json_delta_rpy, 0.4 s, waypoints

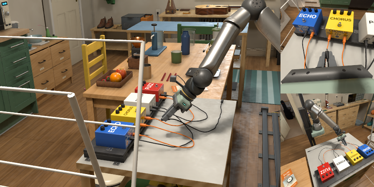R 207 -572 95, 20 -64 -74, -96 -29 -1, 11. Base. Camera 1487 -242 712, -88 -30 -36, -31 95 -4

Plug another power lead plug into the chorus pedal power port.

{"arm": {"position": {"x": -21.3, "y": -42.6, "z": -24.7}, "rotation": {"roll": -0.1, "pitch": 0.6, "yaw": -15.4}, "grip": 0.00}}
